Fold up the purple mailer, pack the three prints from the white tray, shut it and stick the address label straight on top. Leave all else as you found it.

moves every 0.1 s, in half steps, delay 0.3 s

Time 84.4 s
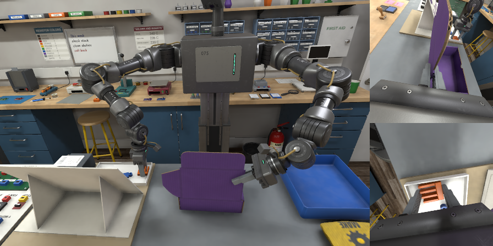C528 R446665440501600500499500400052e404559465 L536627380417554513516500599007e627564424

hold
hold
R500478500
R500454500
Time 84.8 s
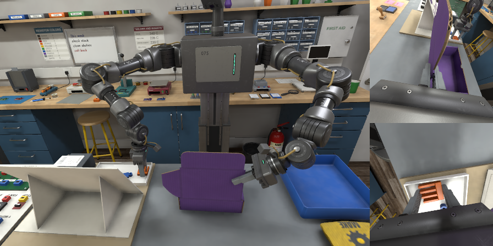C528 R446665440500600500499500400051e404559465 L536627380417554513516500599007e627564424

R502426498
R507414495
R530416482e516442482
R558430464500502500500
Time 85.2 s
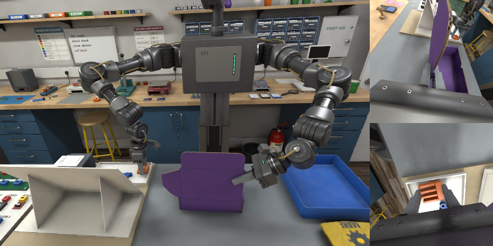C528 R446660440500600500499500400051e402555466 L535627380417554513516500599007e627564424

R588460446500504500500
R606484435502506500500
R614498432502506500500
R616498430500504500500e607500421
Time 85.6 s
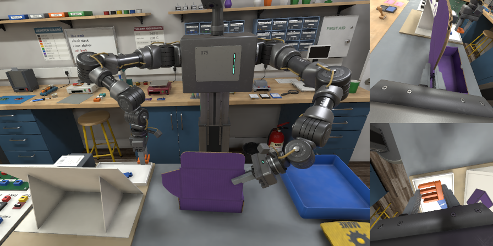C528 R453644436500600499498499400051e409545459 L535627381417554513515500599007e627563424

R614500430498504500500e610500431
R614498430498504500500e613500439
R614498432500506500500
R612502433
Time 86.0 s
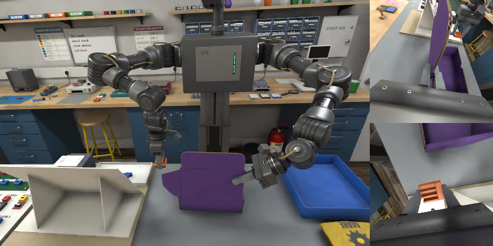C528 R476643423500600500495500400051e430546443 L535627380417554513516500599007e627564424

R590528448500504500500
R563550459
R532572480 L502508500500500498500
R511582490
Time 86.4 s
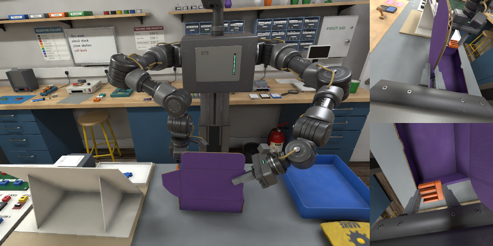C528 R498644409500600500492500400051e453548434 L536627380417554513516500599007e627564425

R500582498
R498574498e512546502
R498558500
R500540500
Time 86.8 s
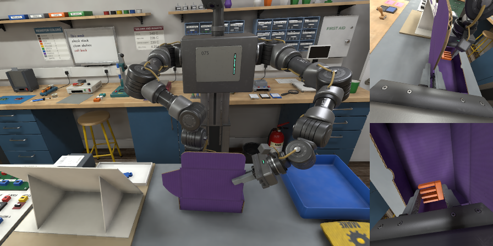C528 R505658406500600500491500400051e460560433 L536627380417554513516500599007e627564424

R500520500
R500510498
hold
hold
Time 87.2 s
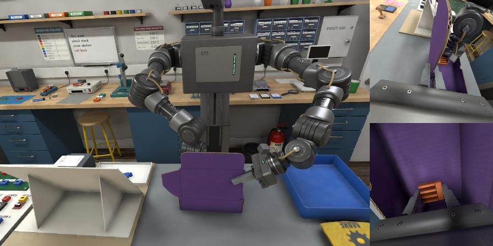C528 R504668406500600500491500400051e462565434 L535627381417554514516499599007e627564424

hold
R500502500500500500512
hold
hold
R502502498
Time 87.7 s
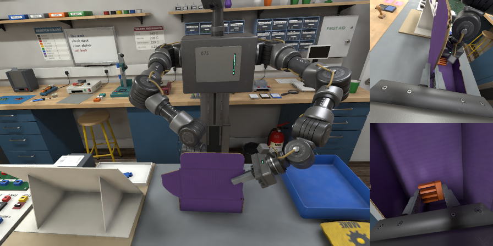C528 R504668406500600500491500400051e462565434 L535627381417554514516499599007e627564424

hold
hold
hold
hold
R500488498
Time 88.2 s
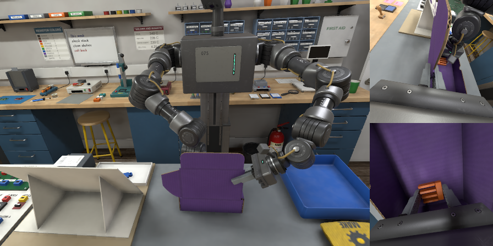C528 R504668406500600500491500400063e462565434 L535627381417554514516499599007e627564424

R500466498
R500434498
R502410500
R486400504e470426500
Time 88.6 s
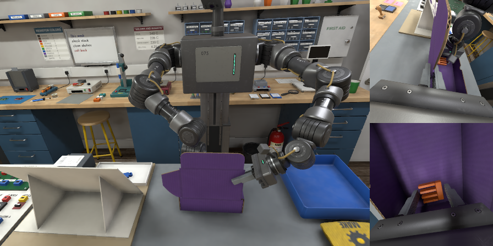C528 R504666406500600500491500400063e461564433 L535627380417554513516500599007e627564424

R457410514500496500500e447428511 Le500502500
R423436526500490500500
R390470539502486500500
R369494546502484500500
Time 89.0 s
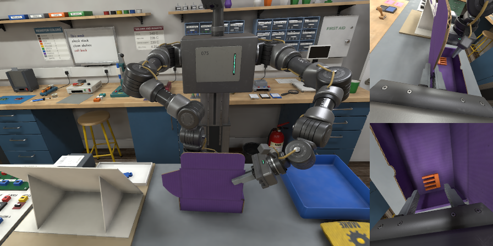C528 R501647407500600499492499400063e454550434 L536627380417554513516500599007e627564425

R363502546502482500500
R365502548500482500500e388484565
R367502548500482502500e391484573
R369500548500484502500e396488580
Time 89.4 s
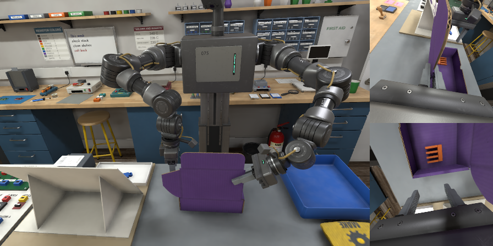C528 R477644415500600500503500400063e431546443 L535627380417554513516500599007e627564424

R365500548502484502500e401494588
R369502548502484500500e409496593
R375502545502484500500e421500591
R396502536500486500500e440508579
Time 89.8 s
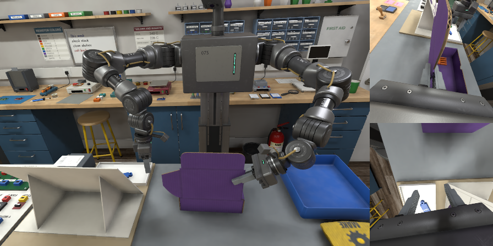C528 R450644425500600499514499401063e410544459 L536627380417554513516500599007e627564425

R423500526500490502500e459512558
R454500516500494502500e475512538
Re488508518
hold
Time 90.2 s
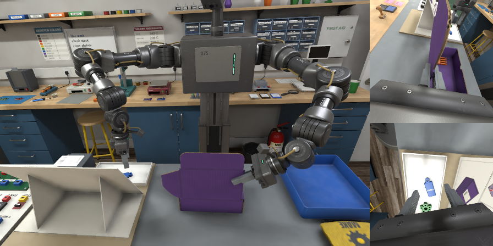C528 R428644433501600500524500403063e396545475 L535627381417554513516500599007e627564424

hold
R502500498
R500504498500500500495
R496522497
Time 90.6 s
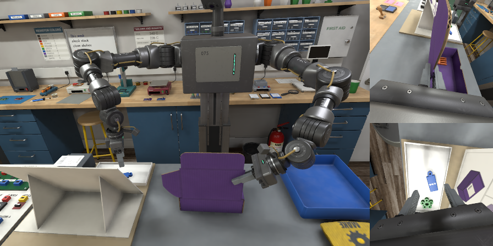C528 R426644434500600500525500403063e395546477 L535627380417554513516500599007e627564425

R489542495
R487560494500500500495
R487566492
R491562493
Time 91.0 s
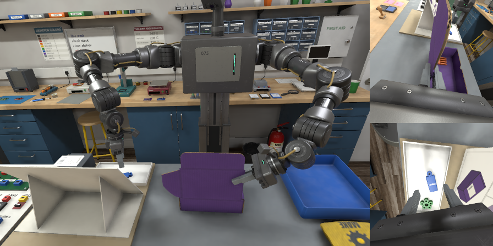C528 R425648433500600500525500403058e395548477 L536627381417554513516500599007e627564425

R496554497
R500546498
R502540500
R502524498500500500497
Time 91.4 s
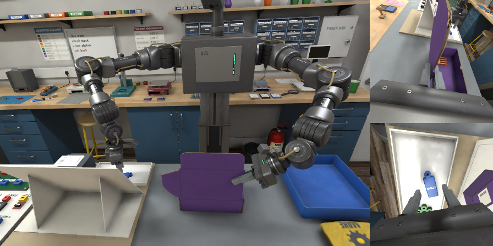C528 R423660432500600500525500403053e397555474 L535627380417554513516500599007e627564424

hold
hold
hold
hold
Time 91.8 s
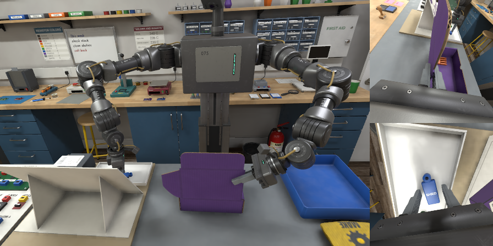C528 R423666432500600500525500403050e398558473 L535627380417554513516500599007e627564425

hold
R500500500500500500495
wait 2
R502500498500500500495
hold
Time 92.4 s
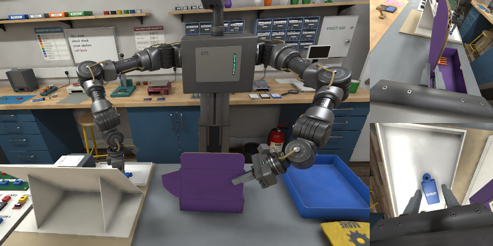C528 R423665432500600500525500403046e397558473 L535627380417554513516500599007e627564425

R502500498500500502495
hold
R500500500500500500495
hold
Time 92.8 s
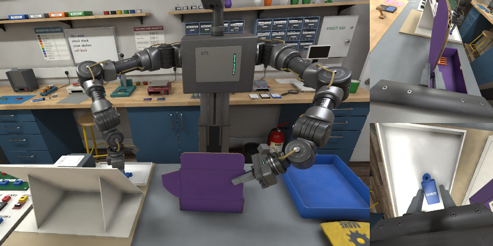C528 R423665432500600500525500403036e398558473 L535627380417554513516500599007e627564425

R500500500500500500495
hold
R502500498500500500495
hold
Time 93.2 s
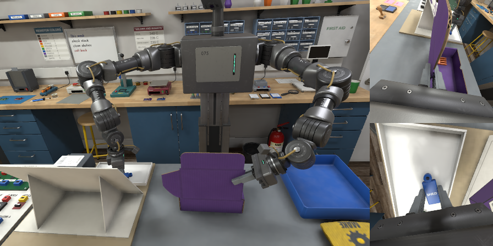C528 R423665432500600500525500403031e397558473 L535627381417554513516500599007e627564425

hold
R500500500500500500504
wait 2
R502480498e500482498
R502456498
R502428498
R506416499502502500500
R529416492502514500500
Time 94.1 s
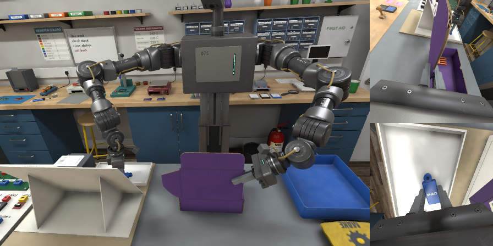C528 R423663432500600499525499403031e397555474 L535627380417554513516500599007e627564425

R558430484502526500500
R593458471500540500500
R613482467500550500500e557494426
R625498465502554500500e571502414
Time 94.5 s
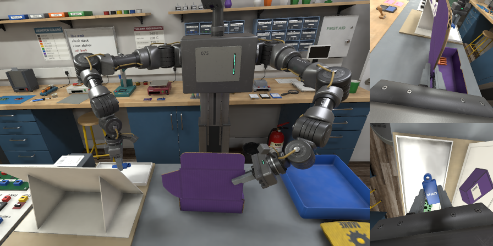C528 R426647432500600499519499402031e397548474 L535627381417554513516500599007e627564425

R626500463500556500500e577506415
R624500463500556498500e581508423
R625500465500556498500e585506426
R623498466500556500500
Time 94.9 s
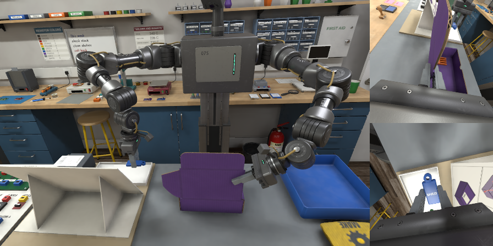C528 R449643425500600500485500401031e410547458 L536627380417554513516500599007e627564425

R625498465500556500500
R625502465500558500500e603510440
R626500463500558498500e612494447 Le502504502
R622498464500556498500e615496454
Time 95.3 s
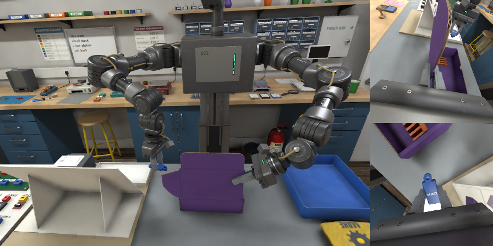C528 R473643419500600500449500414031e428549444 L535627380417554513516500599007e627564424

R624496463500556500500e620494464
R625500465498556500500e621496468
R625502465498556500500e624504475
R624496463498556498500e621508486
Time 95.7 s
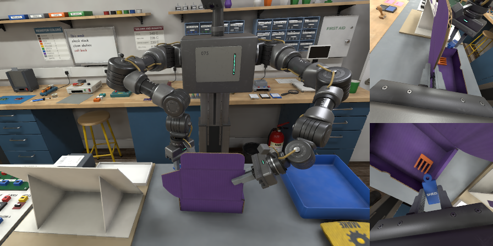C528 R498643412500600501420500440031e452548435 L536627380417554513516500599007e627563425

R619504466500554498500
R593528473500542500500
R562554482500528500500
R529576490498514500500
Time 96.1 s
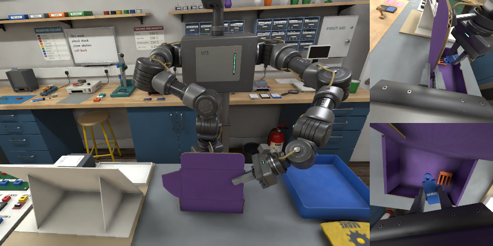C528 R523643405500600500403500475031e477551431 L536628380417554513515500599007e627564425

R509584495
R500580498
R498572498
R498556498
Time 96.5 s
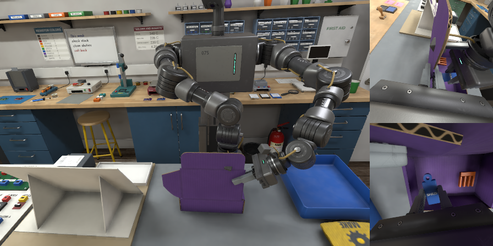C528 R534654402500600500400500493031e489561433 L536627380417554513515500599007e627564425

R500540500
R500520500
hold
hold
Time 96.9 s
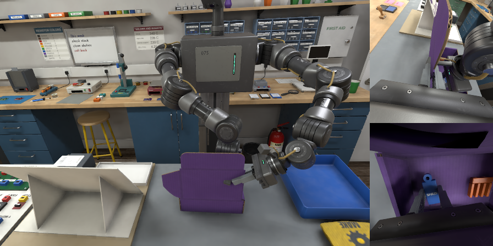C528 R534667402500600500400500492031e491570435 L536627380417554513515500599007e627564425

hold
hold
R500502498500500500512
hold
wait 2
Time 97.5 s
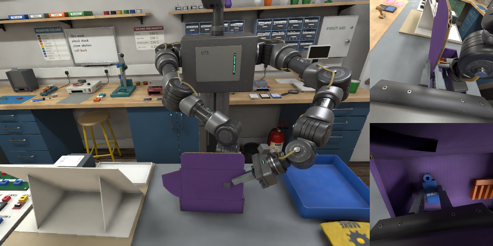C528 R534668402500600499400500492031e492570435 L536627381417554513516499599007e627564425

R500488500
R500466500
R500436498
R500410498
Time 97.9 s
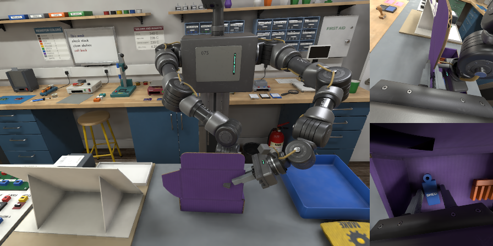C528 R534668402500600499400500492043e491570435 L536627380417554513516500599007e627564425

R486400502502498500500
R459408509502494500500
R424436518502488500500e406448492
R389468527500482500500e377462500
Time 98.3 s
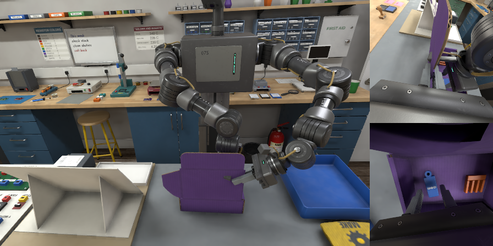C528 R534654402500600499400500492043e486560432 L536627380417554513516500599007e627564425

R367494534502478500500
R357502535502476500500
R359504535502476502500
R363502534500478502500e374488539
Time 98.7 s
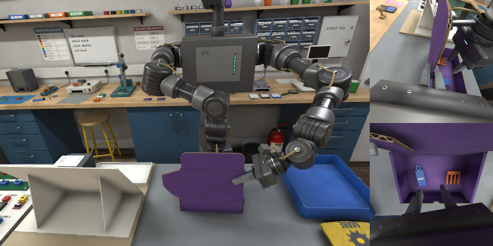C528 R518643406500600499401500483043e463552432 L536627380417554513516500599007e627564425

R365502534500478500500e379482548
R363502534502476500500e380486556
R361500533502476500500e385488564
R361502535502478502500
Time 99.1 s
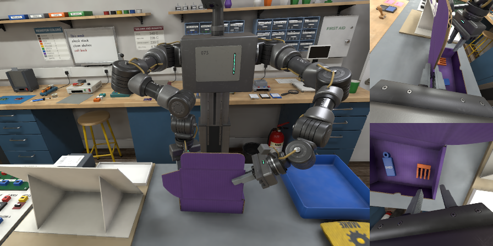C528 R490644413500600499405500467043e437550440 L536627380417554513516500599007e627564425

R361500535500478502500
R364504536500478502500
R363500532500476500500
R363500534500476500500
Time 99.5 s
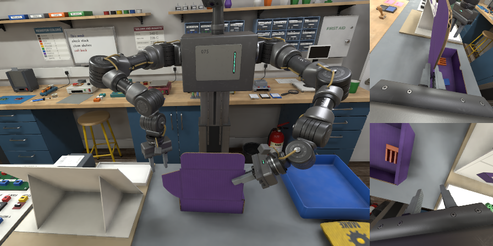C528 R462644420500600500412500452043e415548453 L536627380417554513516500599007e626563425

R363500534500476500500e435488587
R363502534500478502500
R367500532500478502500
R373498529500478502500
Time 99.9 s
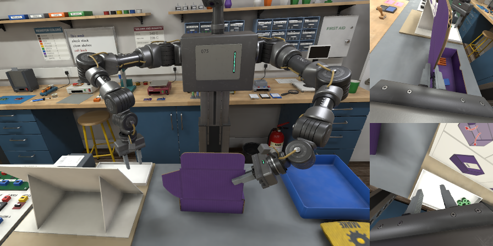C528 R434644427501600500421500439043e399547472 L536627380417554513516500599007e627564425

R393502526502482502500
R422502520500486500500
R453500510500492500500
hold
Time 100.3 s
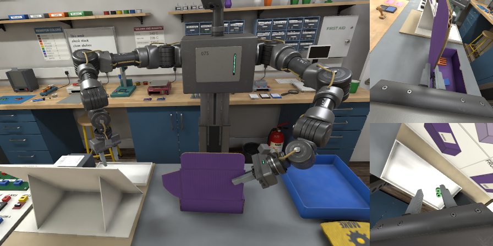C528 R408644434500600500431500428043e390547486 L536627380417554513515500599007e627564425

R496500499
R502500498
hold
R500504498500500500531
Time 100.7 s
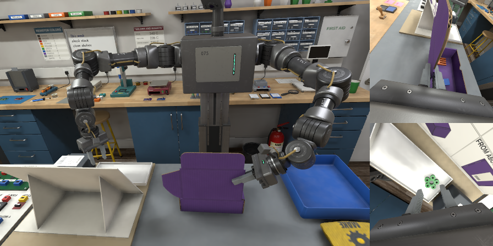C528 R400644436501600500435500424043e389547489 L536627381417554513515500599007e627564425

R496520503
R491542505
R487558508e501520494
R487566508e502522488
R493562505
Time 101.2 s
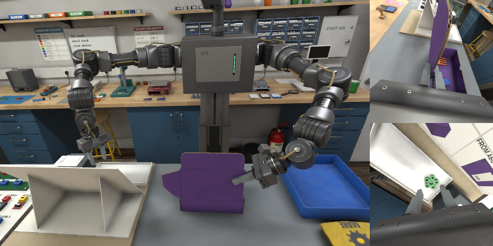C528 R399646436501600500435500424053e389549489 L536627380417554513515500599007e627564425

R496556503
R500546498
R500540500
R500526500
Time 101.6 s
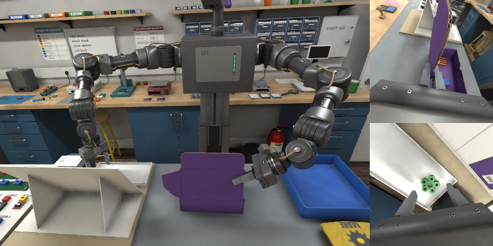C528 R397659438501600500435500424074e390554486 L536627380417554513515500599007e627564425

R500510500
hold
hold
hold
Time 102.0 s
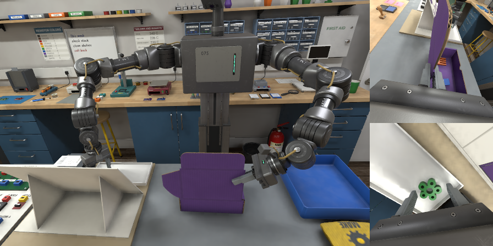C528 R397666438500600500435500424074e391557485 L536627380417554513515500599007e627564425

R500500498500500500495
hold
R502500498500500500495
R502500500500500502495
hold
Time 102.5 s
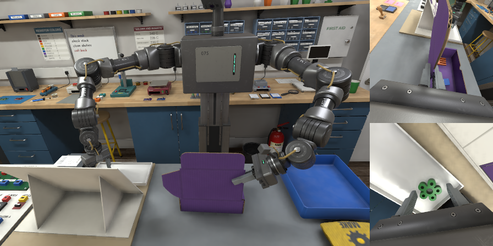C528 R397665438500600500435500424069e391557485 L536627380417554513515500599007e627564425

R500500500500500500495
hold
R500500498500500500495
hold
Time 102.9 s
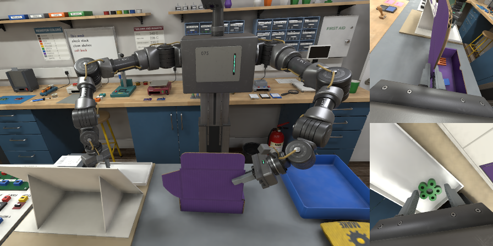C528 R397665438500600500435499424059e391557485 L536627380417554513515500599007e627564425

R500502498502500500495
hold
R500502500500500500495
R500502500500500500504
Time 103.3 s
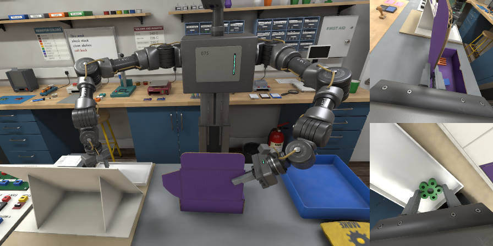C528 R397665438500600499435500424054e391557485 L536627380417554513515500599007e627564425

hold
hold
R500478500
R502452500
